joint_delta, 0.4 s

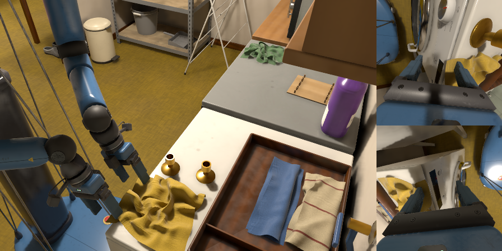R joints -39 -18 104 -17 -66 -47, 362 -67 844, 44 0 -90, -90 0 -44, 81. L joints -38 -17 104 -17 -67 -48, 367 65 845, 43 0 -90, 90 0 43, 80. Torso joints 795. Base. Camera 790 -402 1610, -34 66 -67, 89 46 0

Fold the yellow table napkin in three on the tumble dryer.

R498497495504501502499 L503502498503497496499 B500500500
